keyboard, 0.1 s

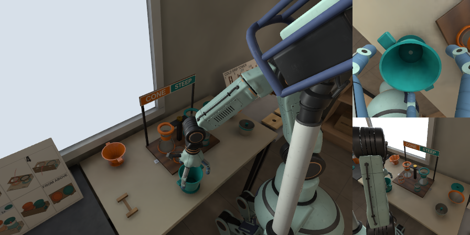R 63 733 511, 0 100 0, 46 0 89, 130, tips 0 -74 147, 63 36 147, -63 37 147. Base. Camera 841, 0 64 77, 100 0 0

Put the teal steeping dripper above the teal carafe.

> f1
